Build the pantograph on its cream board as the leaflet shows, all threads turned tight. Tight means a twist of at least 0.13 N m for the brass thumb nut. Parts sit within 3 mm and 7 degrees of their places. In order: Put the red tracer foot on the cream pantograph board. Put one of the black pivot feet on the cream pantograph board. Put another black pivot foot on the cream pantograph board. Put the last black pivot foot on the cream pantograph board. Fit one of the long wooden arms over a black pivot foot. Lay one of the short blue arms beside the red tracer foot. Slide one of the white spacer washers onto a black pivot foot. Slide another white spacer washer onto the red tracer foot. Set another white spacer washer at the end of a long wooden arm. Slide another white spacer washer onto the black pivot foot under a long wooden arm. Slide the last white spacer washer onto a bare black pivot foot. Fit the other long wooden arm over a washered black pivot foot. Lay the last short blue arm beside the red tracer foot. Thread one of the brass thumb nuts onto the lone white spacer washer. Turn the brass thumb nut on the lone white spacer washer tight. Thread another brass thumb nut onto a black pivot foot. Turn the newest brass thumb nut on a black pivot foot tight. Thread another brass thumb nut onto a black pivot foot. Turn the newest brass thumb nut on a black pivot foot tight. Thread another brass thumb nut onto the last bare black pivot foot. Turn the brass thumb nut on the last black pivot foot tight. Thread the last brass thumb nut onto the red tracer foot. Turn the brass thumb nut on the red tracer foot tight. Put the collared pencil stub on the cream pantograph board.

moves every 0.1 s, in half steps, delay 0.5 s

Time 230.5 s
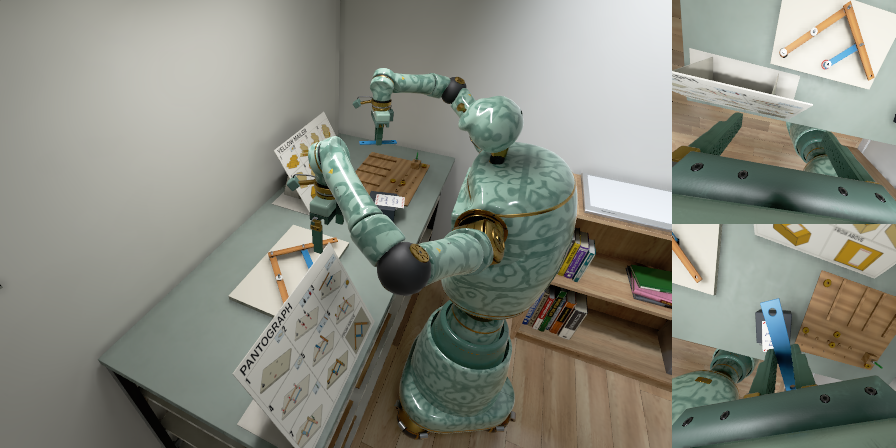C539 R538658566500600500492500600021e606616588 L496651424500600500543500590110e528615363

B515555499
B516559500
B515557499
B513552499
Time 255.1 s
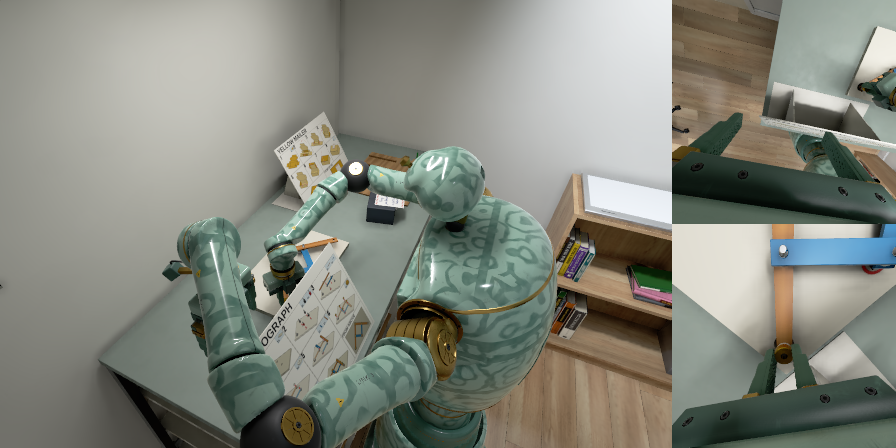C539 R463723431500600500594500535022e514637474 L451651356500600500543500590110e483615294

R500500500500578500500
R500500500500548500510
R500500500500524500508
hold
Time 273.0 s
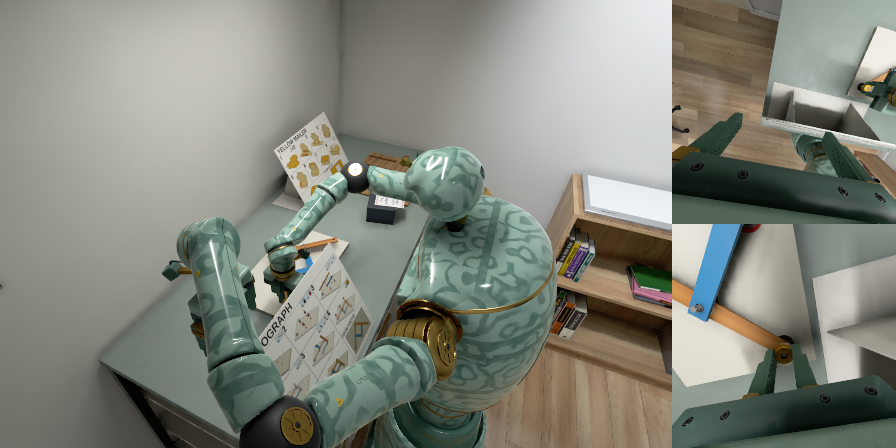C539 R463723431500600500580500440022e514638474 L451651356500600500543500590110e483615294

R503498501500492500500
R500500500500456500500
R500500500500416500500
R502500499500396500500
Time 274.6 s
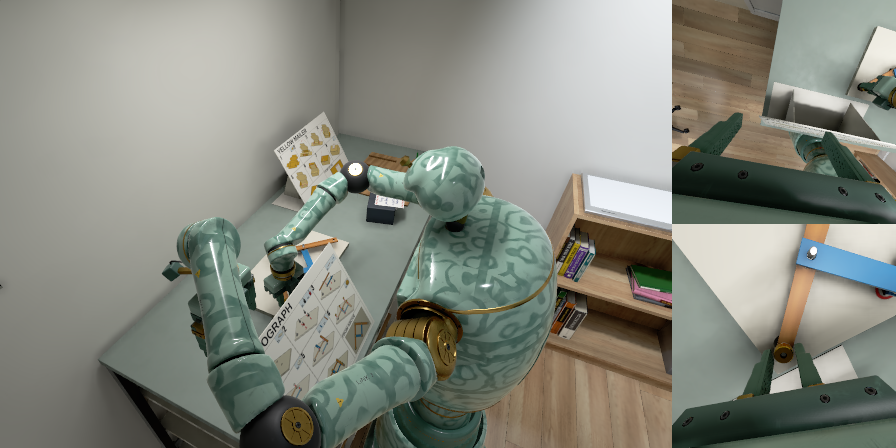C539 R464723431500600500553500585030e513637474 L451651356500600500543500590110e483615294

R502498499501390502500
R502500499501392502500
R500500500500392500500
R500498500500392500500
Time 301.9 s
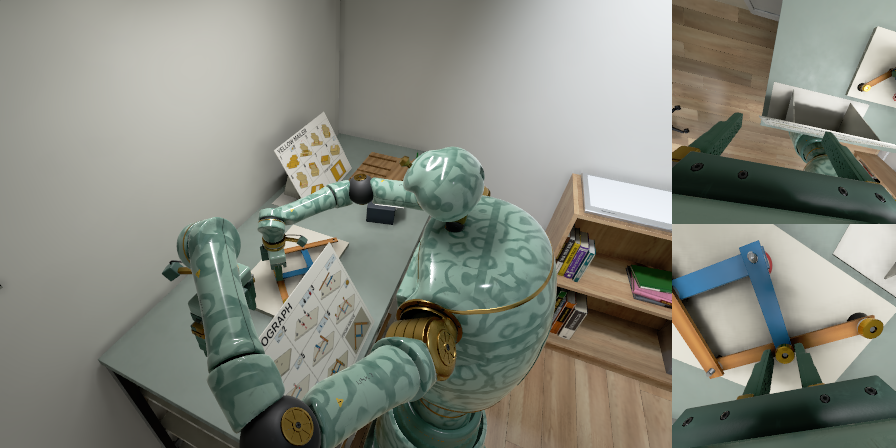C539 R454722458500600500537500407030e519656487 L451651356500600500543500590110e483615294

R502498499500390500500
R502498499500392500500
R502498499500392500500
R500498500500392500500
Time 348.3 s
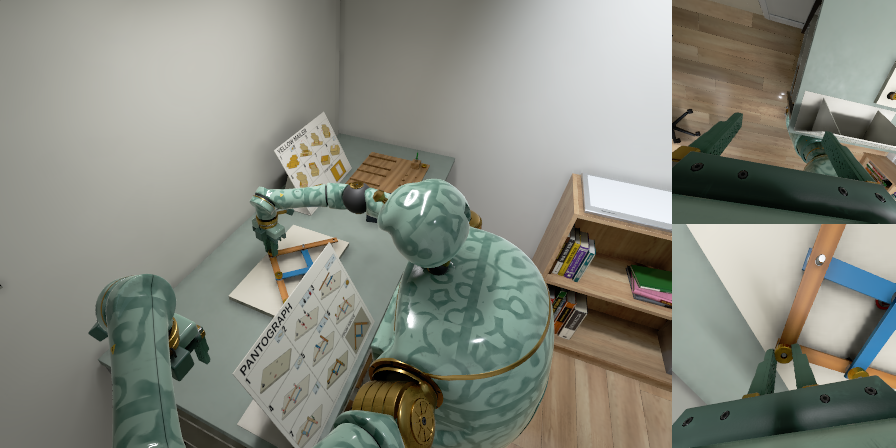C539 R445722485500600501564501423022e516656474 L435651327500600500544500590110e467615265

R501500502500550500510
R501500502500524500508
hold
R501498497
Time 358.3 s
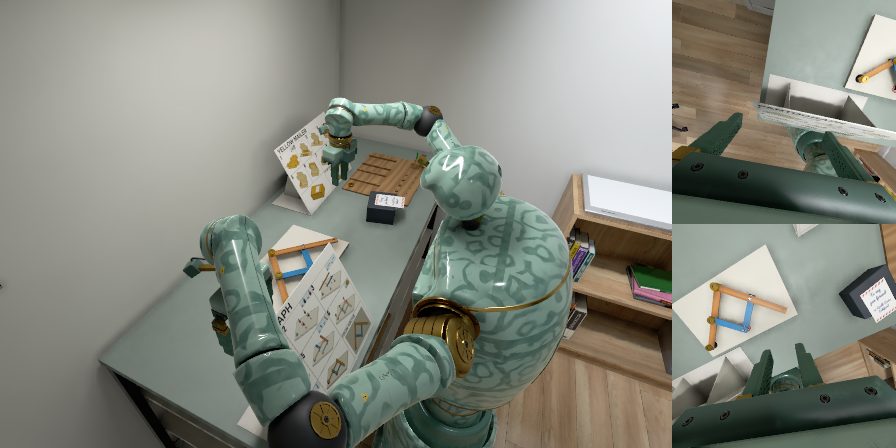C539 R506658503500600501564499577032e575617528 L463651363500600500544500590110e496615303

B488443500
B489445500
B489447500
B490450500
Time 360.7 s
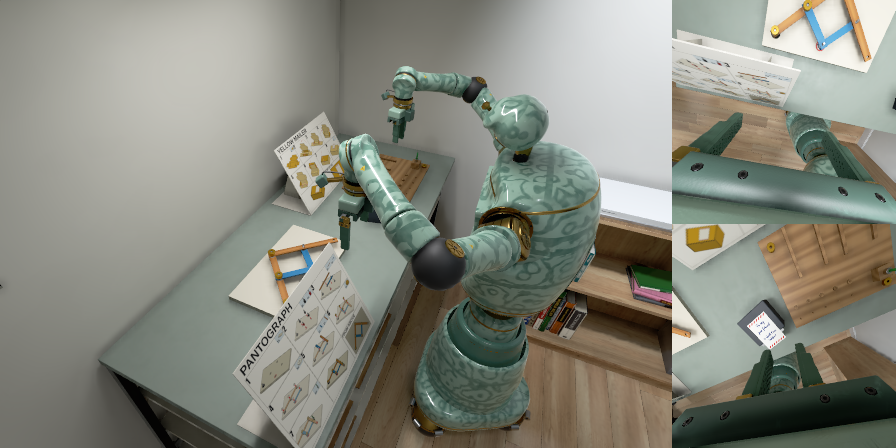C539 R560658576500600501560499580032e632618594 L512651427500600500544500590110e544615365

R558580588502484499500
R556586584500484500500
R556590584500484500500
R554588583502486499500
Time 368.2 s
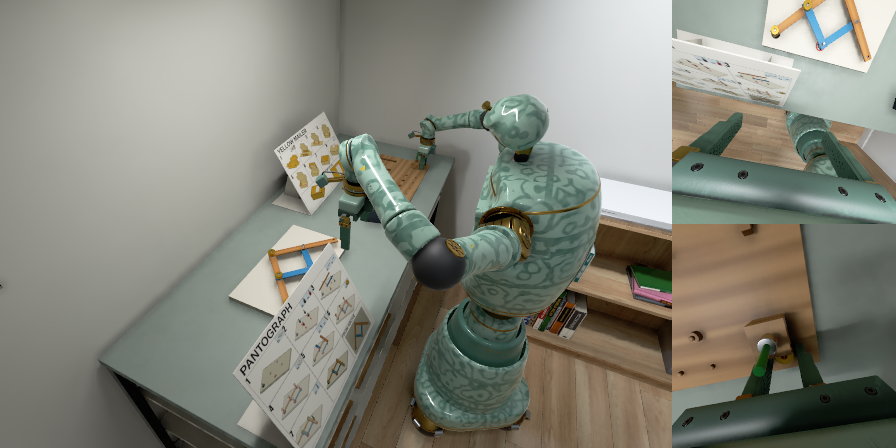C539 R607731648500600501543499590027e655649601 L512651427500600500544500590110e544615365

R504494499
R506488498
R504478499
R502466499
R499438498
R498414494500498500500
R489398481499496498500
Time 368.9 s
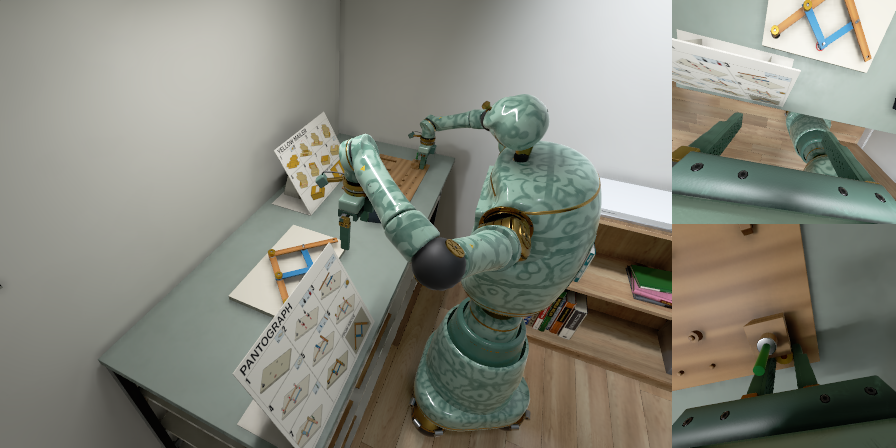C539 R607731648500600501543499590024e656648601 L512651427500600500544500590110e544615365

R476394462499494498500
R463396443500490500500e512468498
R457404430498488501500
R452406421497486499500
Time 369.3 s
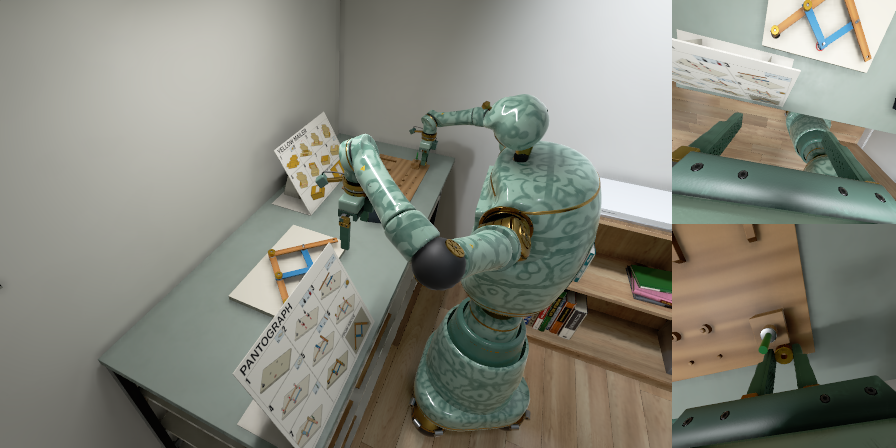C539 R607721647500600501543499590024e660645600 L512651428500600500544500590110e544615365

R449412420499486498500
R447410419499484498500
R447410419498484501500
R449410418498486501500
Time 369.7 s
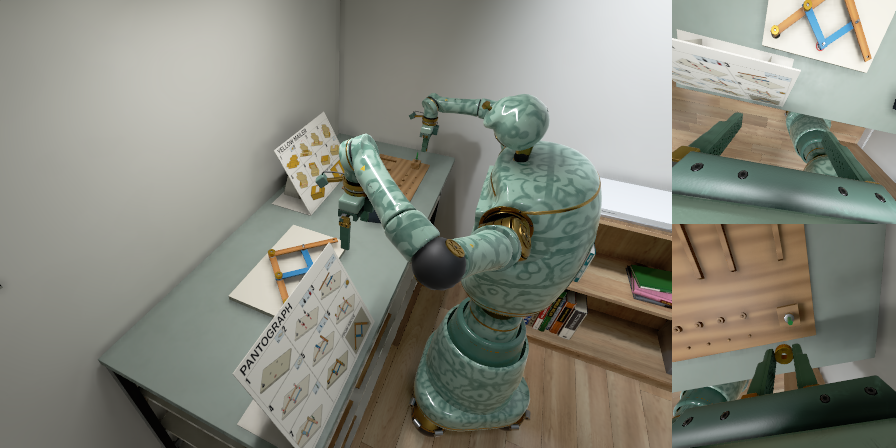C539 R601700639500600502538498593024e663639600 L512651428500600500544500590110e544614365

R448412416497486499500e458452493
R445418415499484498500e450446490
R442426412500484500500
R440450406500484500500
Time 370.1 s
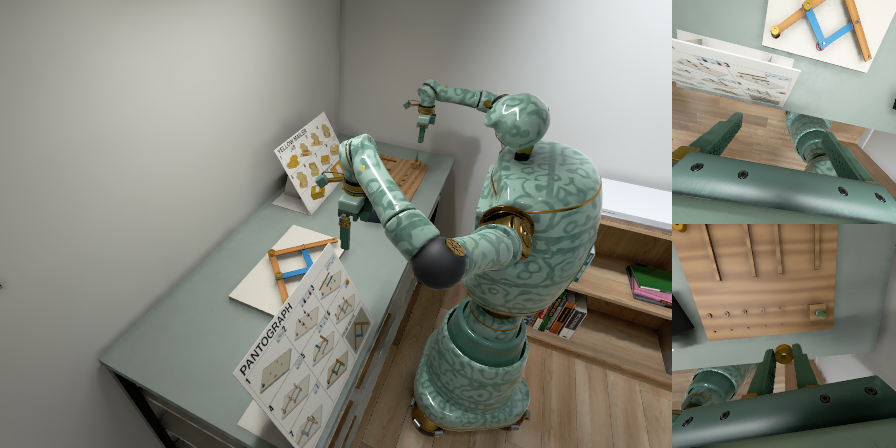C539 R591681623500600502528498596024e659633600 L512651427500600500544500590110e544614365

R439472403498482501500
R436490401498482501500
R436496401498482501500
R440500406500482500500
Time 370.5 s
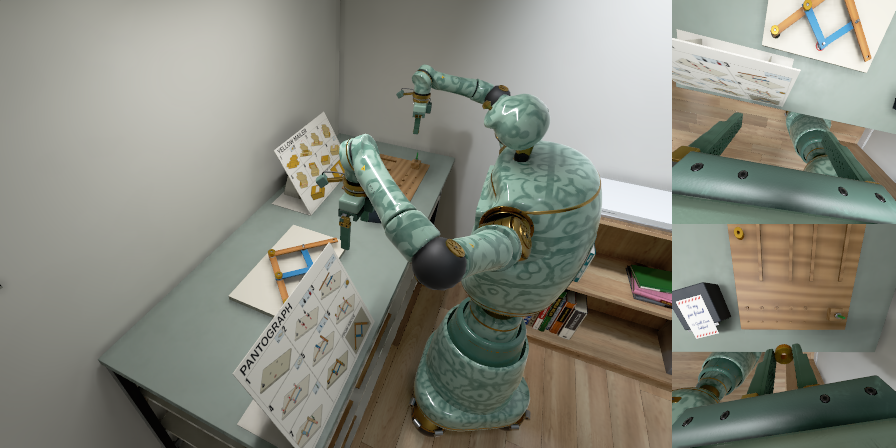C539 R579663605500600502517498598024e649623598 L512651427500600500544500590110e544615365

R445500415501484502500
R460500440499490503500
R476500462498494501500
R490500482498496501500
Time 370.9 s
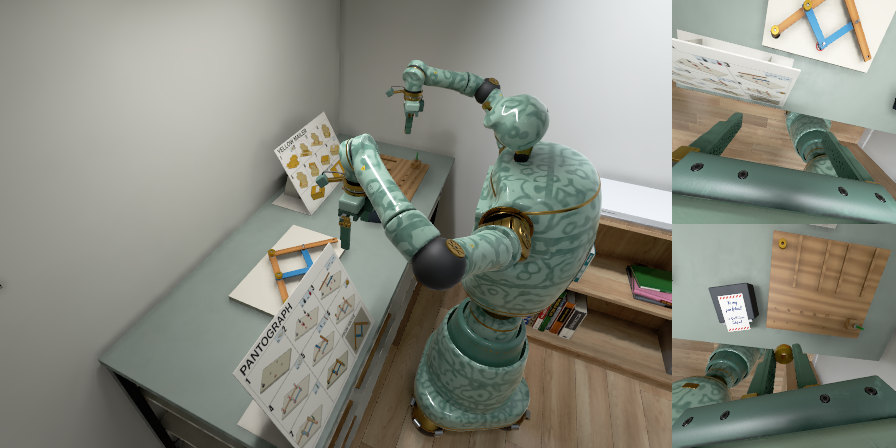C539 R566658585500600501505499600024e634618595 L512651427500600500544500590110e544615365

hold
hold
hold
hold
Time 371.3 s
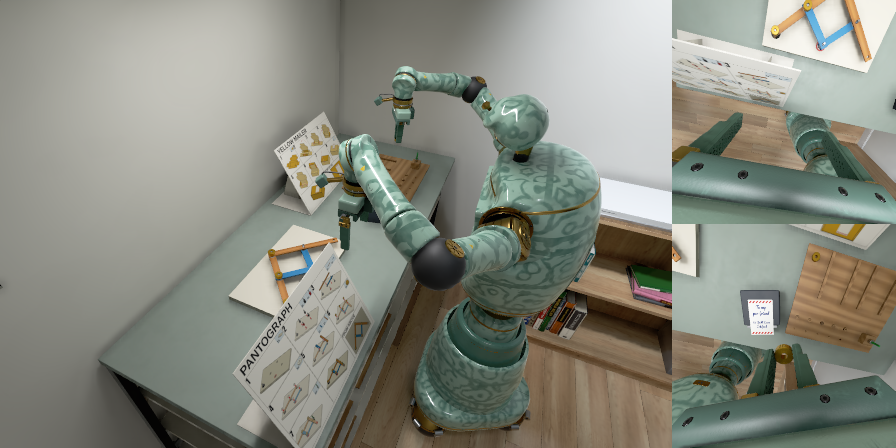C539 R556658569500600501495499600024e624616591 L512651427500600500544500590110e544615365

hold
B502504500
B506510500
B511517500
B516523501
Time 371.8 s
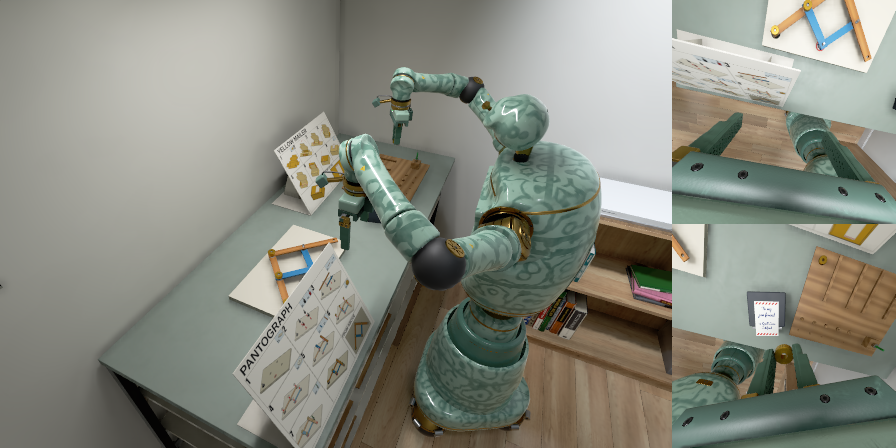C539 R555658568500600501494499600024e623617591 L512651427500600500544500590110e544615365

B519529501
B522533501
B523536500
B524537500
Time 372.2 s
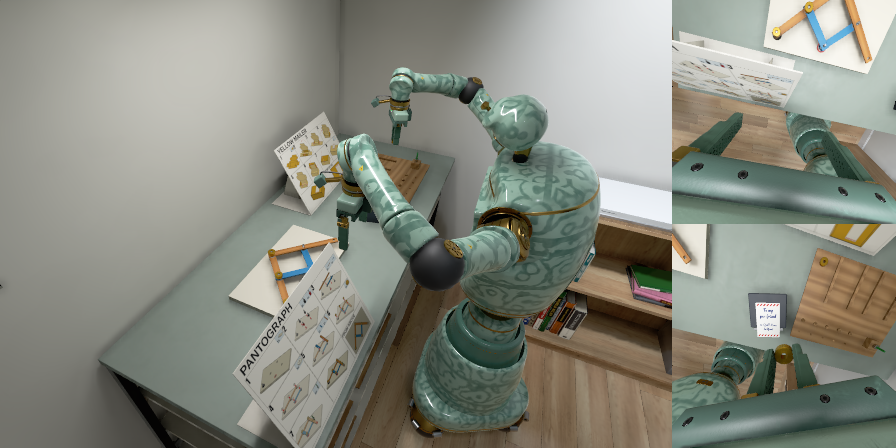C539 R552658566500600501494499600024e620617588 L509651425500600500544500590110e540615363

B524538501
B523535501
B521532501
B519528500
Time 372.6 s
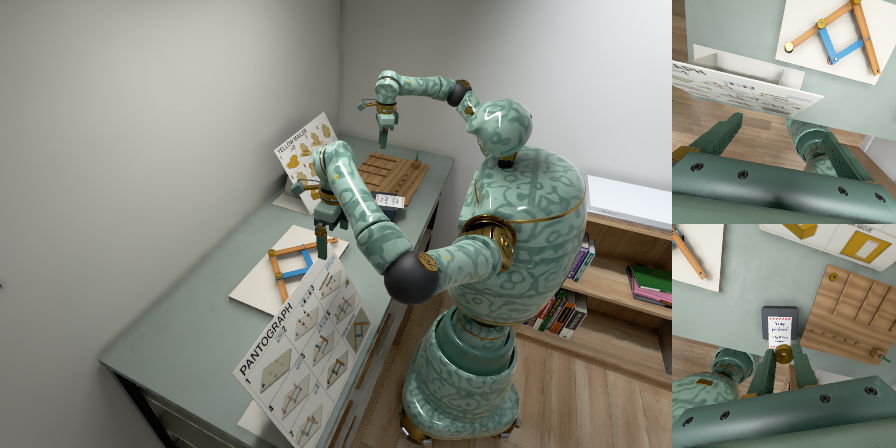C539 R538658557500600501494499600024e606617580 L495651417500600500543500590110e527615355

B515522500
B510516500
B505509501
hold
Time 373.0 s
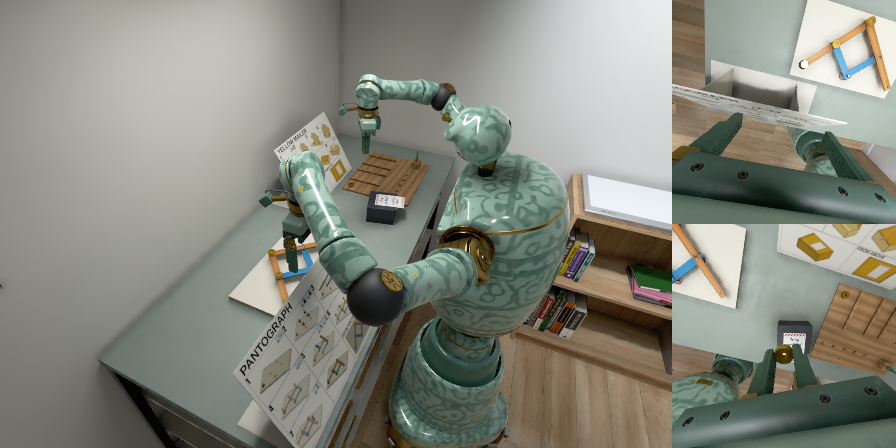C539 R522658548500600501494499600024e590617571 L480651407500600500543500590110e512615345

hold
hold
hold
hold
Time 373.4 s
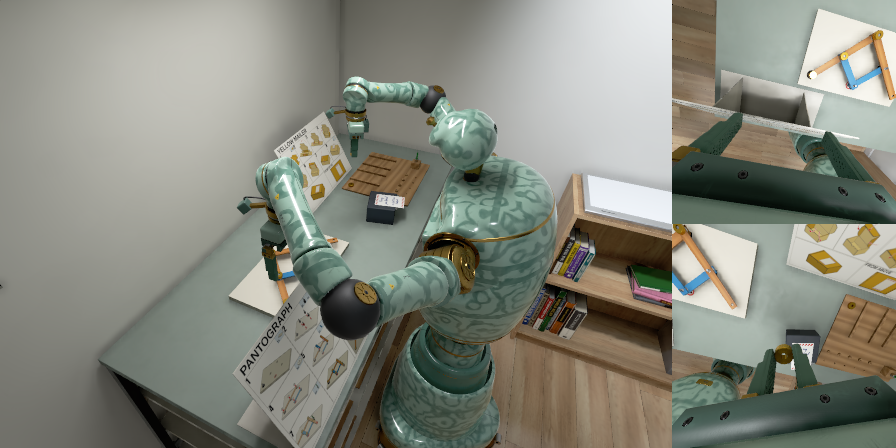C539 R515658543500600501494499600024e583617566 L472651402500600500543500590110e505615341

hold
hold
R495498491500488500500
R485500482500472500500
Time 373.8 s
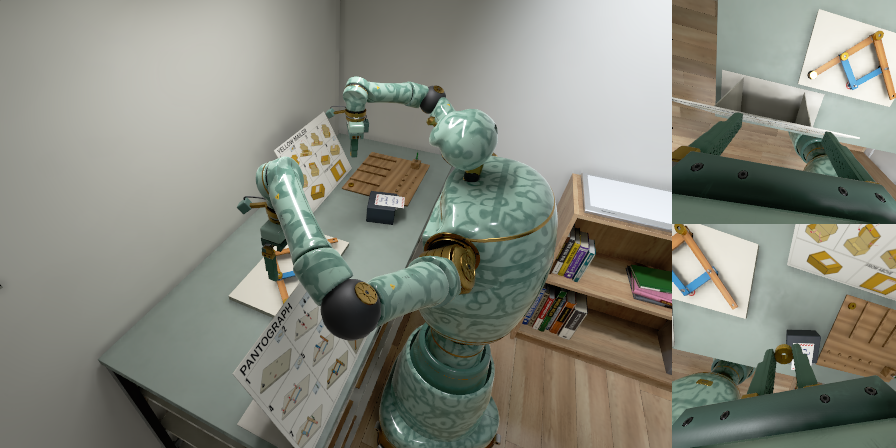C539 R515658543500600501494499600024e583617566 L473651402500600500543500590110e505615340

R471512465500446500500
R458526451500424500500
R449548443500410500500
R445566436500400500500
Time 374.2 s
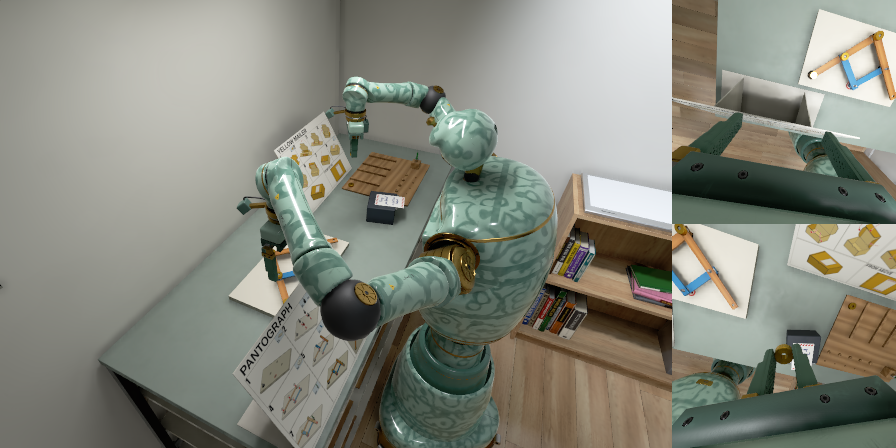C539 R515658543500600501491499600024e582616566 L473651402500600500543500590110e505615340

R444580434500396500500
R444586434499396503500
R444590434499396503500
R444590434500398500500
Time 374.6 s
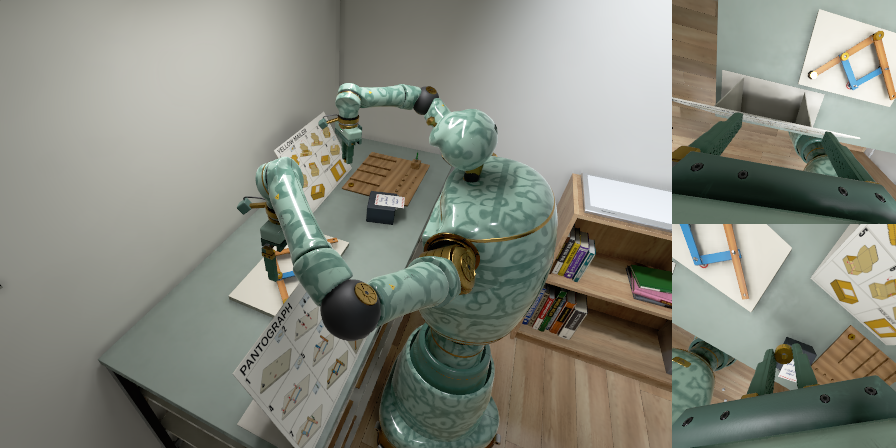C539 R506664534500600501444499583024e573617561 L473651402500600500543500590110e505615340

R442590435500396500500
R442590433499396503500
R444590434499396503500
R445588436501398502500
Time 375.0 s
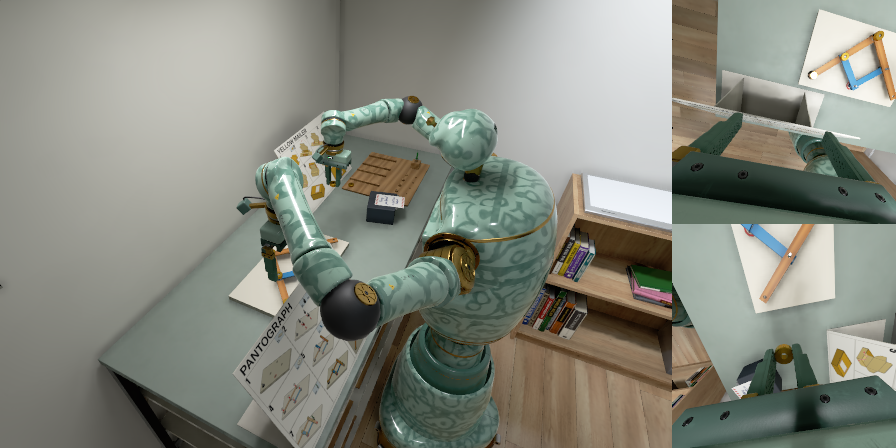C539 R495682520500600501402500522024e559624554 L472651402500600500543500590110e505615340

R445584438501402502500
R452572445501414502500
R465552459501436502500
R479532475501458502500
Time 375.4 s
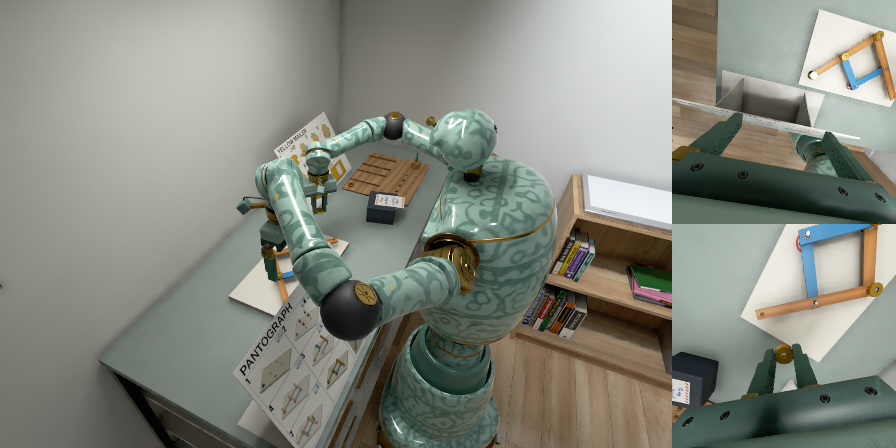C539 R483701506500600500414500449024e545633541 L472651402500600500543500590110e505615340

R490514489500480500500
R497504497500494500500
hold
hold
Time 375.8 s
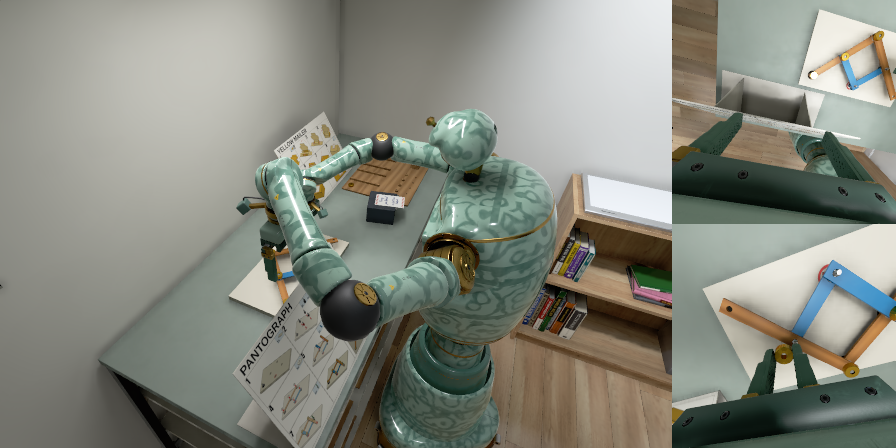C539 R473716495500600501459501409024e537643525 L472651402500600500543500590110e505615340

hold
hold
R501502502
R501508502498500501500
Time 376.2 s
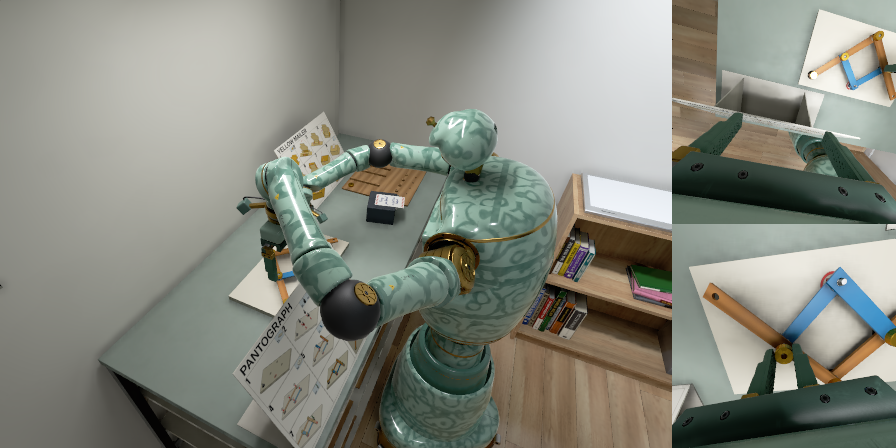C539 R472718493500600501468501405024e536645523 L472651402500600500543500590110e505615340

R503510501
R502508499
R500506500
R500506500
R500506500
R502504499
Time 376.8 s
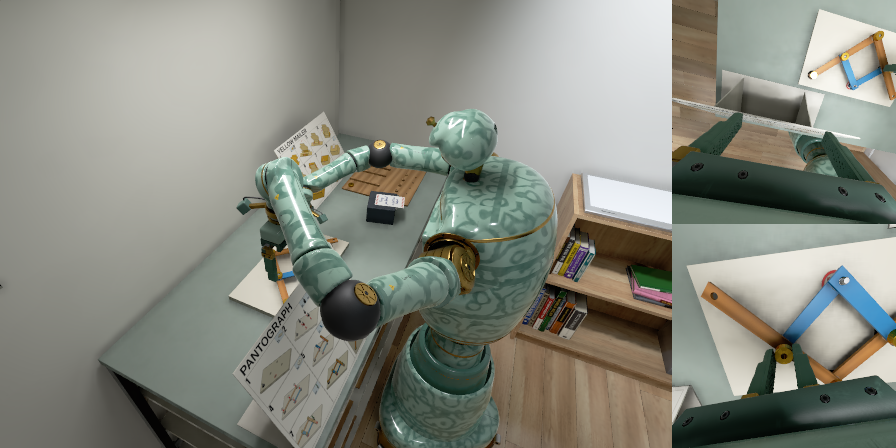C539 R472719494500600500468500405024e536646523 L472651402500600500543500590110e505615340

hold
hold
R500500500500544500500
R500500500500590500500
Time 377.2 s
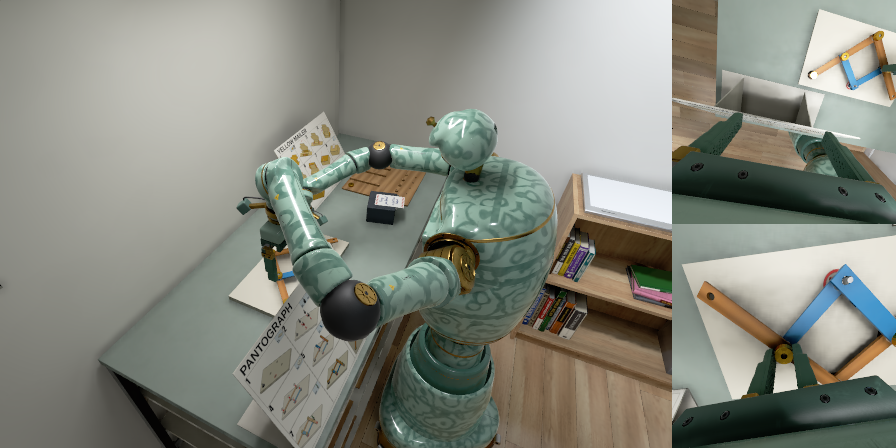C539 R472721494500600500468500405024e536647523 L472651402500600500543500590110e505615340

R500500500500612500500
R500500500500612500500
R500500500500612500500
R502500499500612500500e501514504
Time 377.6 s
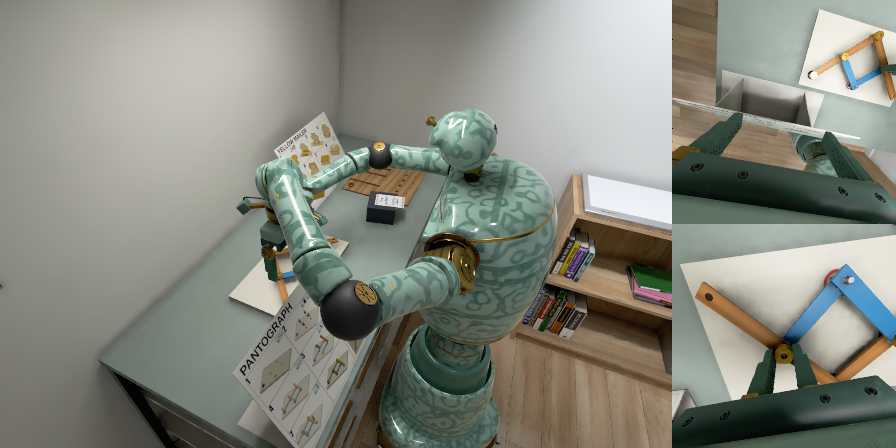C539 R472721494499600500458500409024e536647523 L472651402500600500543500590110e505615340

R502500499500612500500
R500500500500612500500
R502500499500610500500
R502500499500612500500
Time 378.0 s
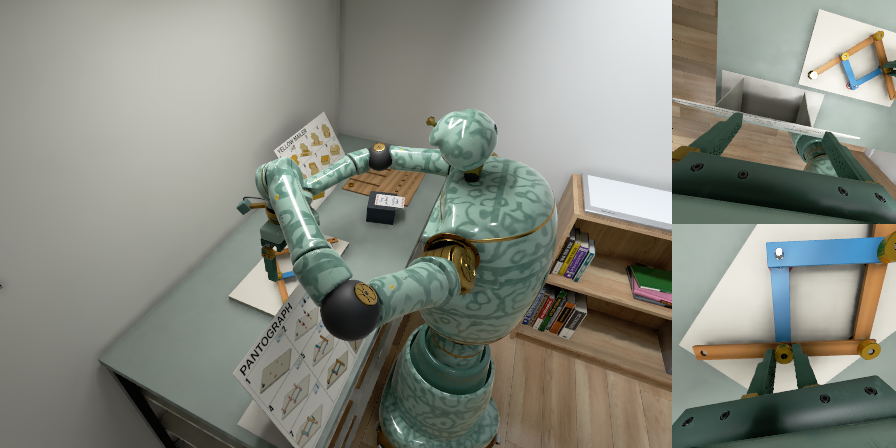C539 R471721493500600500405500468024e536648523 L473651402500600500543500590110e505615340

R503500501500612500500
R503500501500612500500
R502500499500612500500
R502500499500612500500
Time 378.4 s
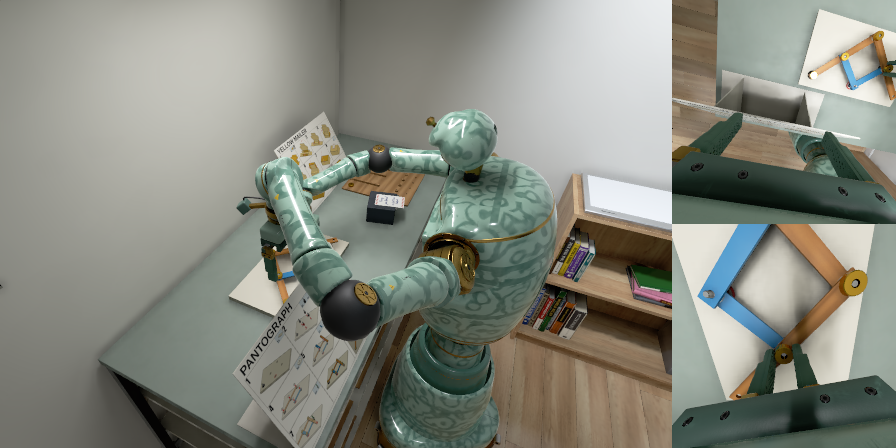C539 R471721493500600500411499546024e536651523 L472651402500600500543500590110e505615340

R502498499500614500500
R503498501498612501500
R502498499498612501500e503518501
R502500499499612498500
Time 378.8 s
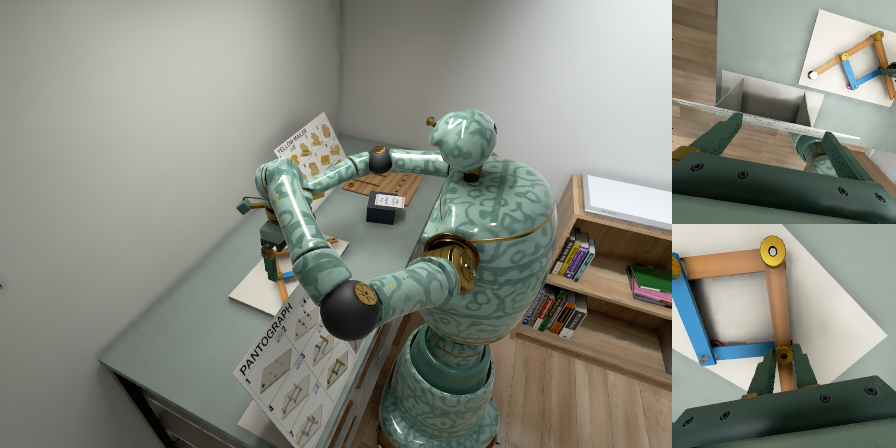C539 R471721494499600501472499596024e536652524 L472651402500600500543500590110e505615340

R502500499499612498500
R502500499500612500500
R502498499500612500500
R502498499498612501500
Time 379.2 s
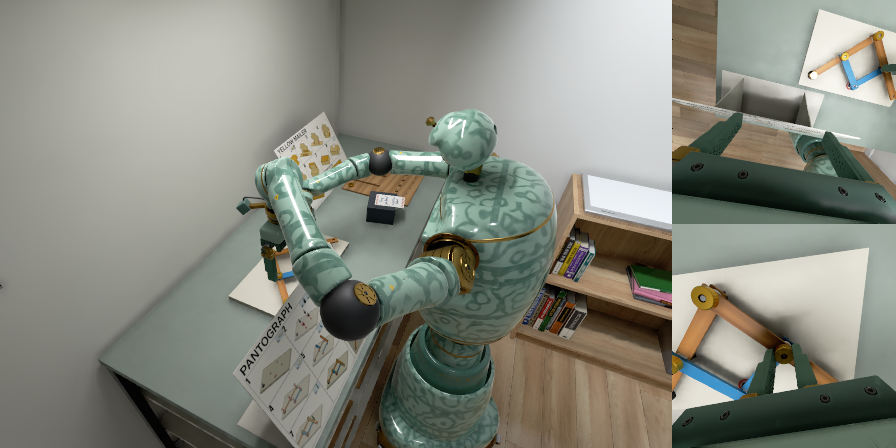C539 R471721494499600500551500586024e537655524 L472651402500600500543500590110e505615340

R502500499498612501500
R502500499500612500500
R500498500500612500500
R500498500500612500500
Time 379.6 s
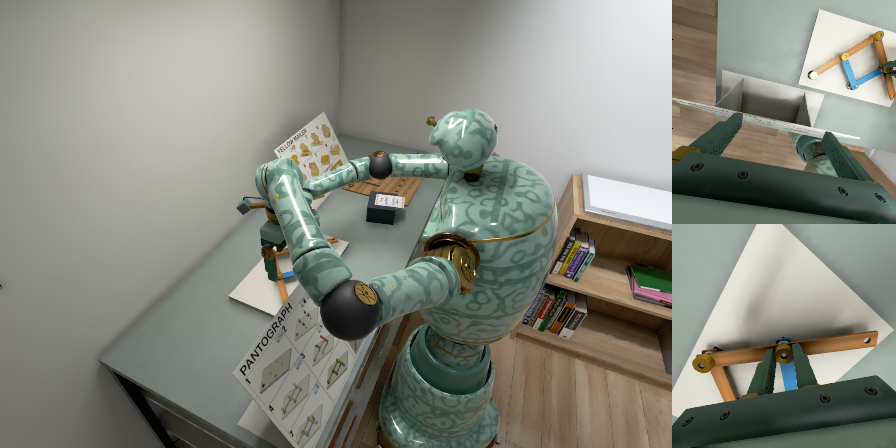C539 R471721494500600501598500522024e537657524 L472651402500600500543500590110e505615340

R500498500498612501500
R502500499498608501500e503522497
R502500499500580500500
R500500500500550500510
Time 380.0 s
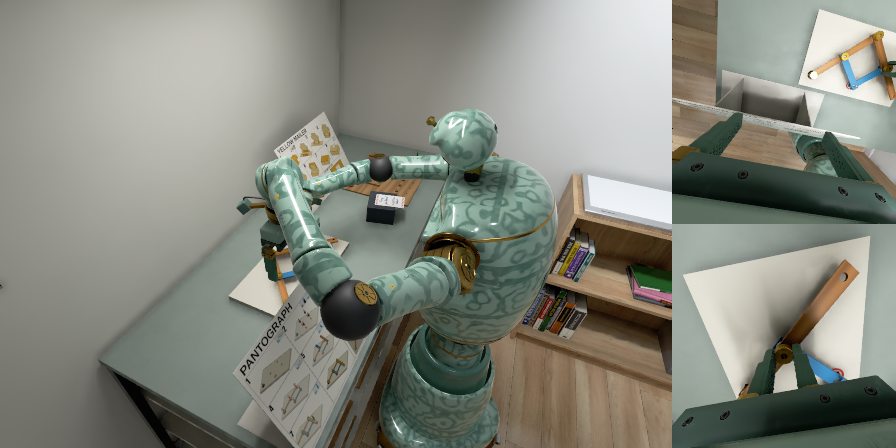C539 R472721494500600501583501445024e537660523 L472651402500600500543500590110e505614340

R500500500500524500507
hold
R502498499
R502498499500492500500
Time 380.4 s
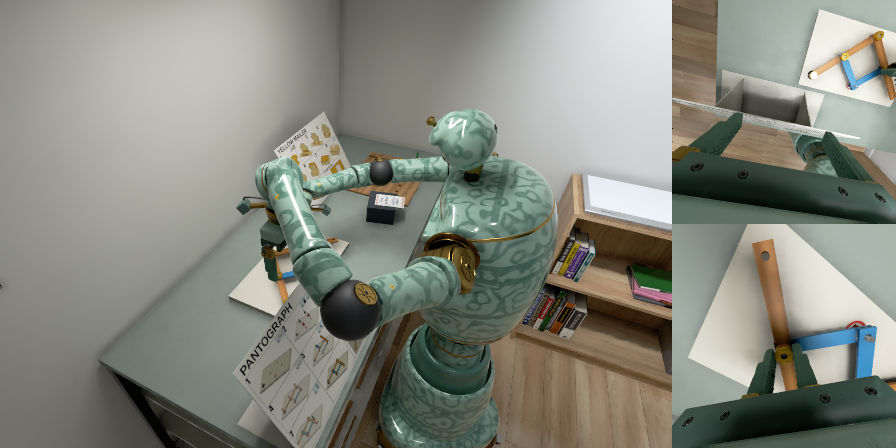C539 R472721493500600500526500403024e538663523 L472651402500600500543500590110e505614340

R502498499500456500500
R500498500500416500500
R500498500500396500500
R500498500501392502500
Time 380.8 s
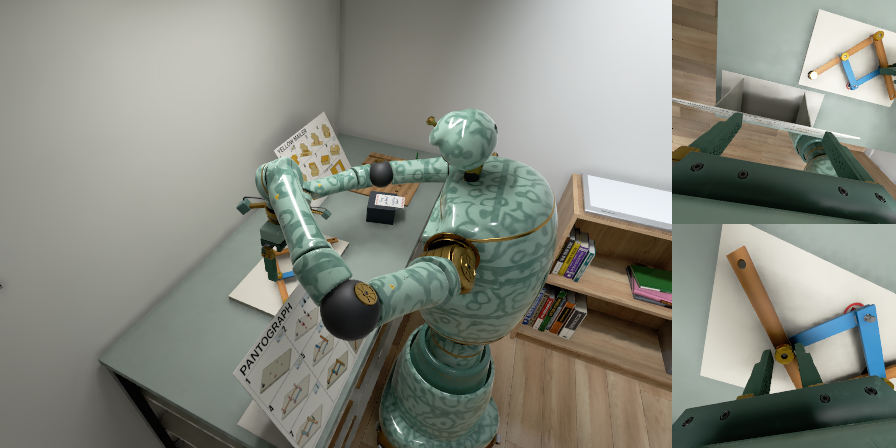C539 R472722494500600500515500401031e538664522 L472651402500600500543500590110e505614340

R502498499500392500500
R502498499500392500500
R500498500500392500500
R501500502500392500500
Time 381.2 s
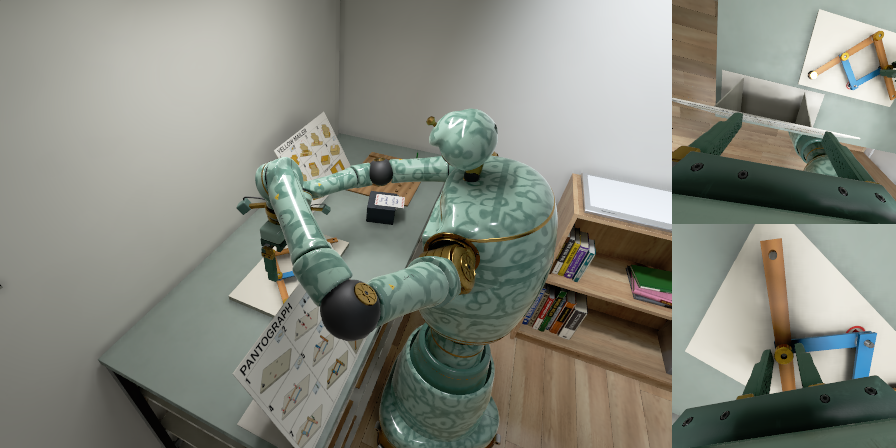C539 R471721493500600500561500421031e538661523 L472651402500600500543500590110e505614340

R500498500500392500500
R502498499500392500500
R502498499500392500500
R500500500500392500500
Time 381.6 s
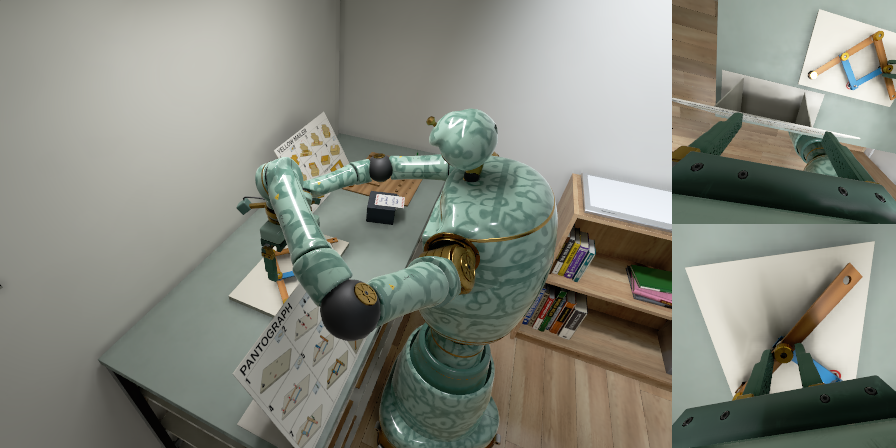C539 R472721493500600500599500487031e537658523 L472651402500600500543500590110e505614340

R500500500500392500500
R500498500501392502500e499496504
R502498499501392502500
R502500499500390500500
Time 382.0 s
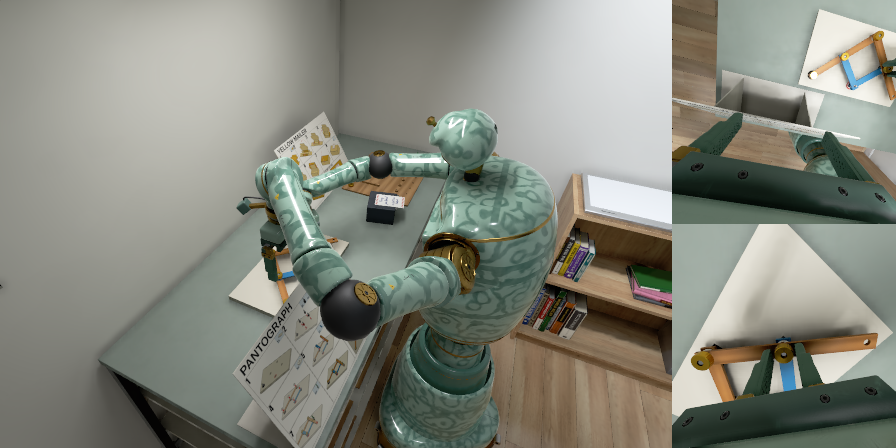C539 R472721494500600500579500561031e537655523 L472651402500600500543500590110e505614340

R501498502500392500500
R500498500500392500500
R502498499500394500500
R502498499500392500500
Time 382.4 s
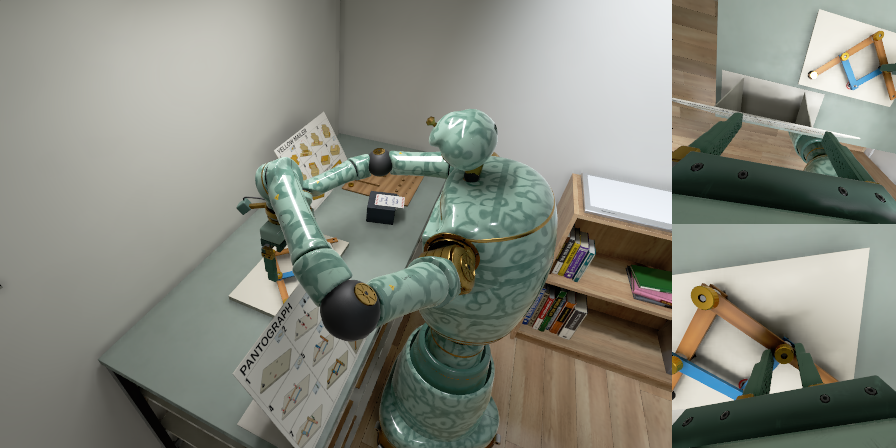C539 R472722493499600501513499599031e537654524 L472651402500600500543500590110e505615340

R503500501500392500500
R500498500500392500500
R500498500500392500500
R500498500500392500500
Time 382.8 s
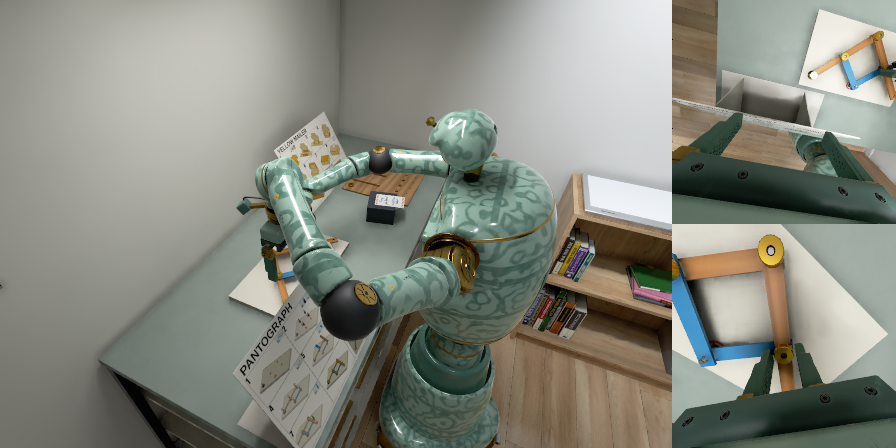C539 R471721493499600500439499579031e536651524 L472651402500600500543500590110e505615340

R502500499500392500500
R502498499500392500500
R502498499500392500500
R500498500500398500500
